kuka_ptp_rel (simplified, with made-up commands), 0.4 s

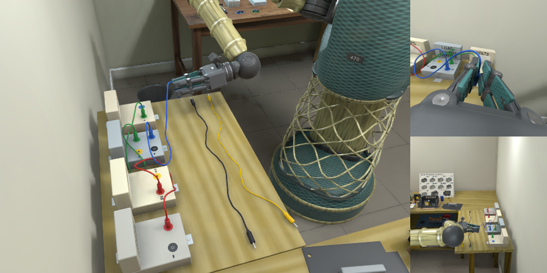R joints 119 57 45 132 15 100 126, 717 -392 124, 78 -60 -17, -62 -77 -14, 11. Torso joints 496. Base. Camera 1343 184 688, -59 -44 -68, -60 80 0

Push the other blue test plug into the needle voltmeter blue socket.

PTP_REL {A1 2.48, A2 3.71, A3 -6.82, A4 -8.19, A5 -12.20, A6 -7.82, A7 -6.41}
GRIP(0.0)
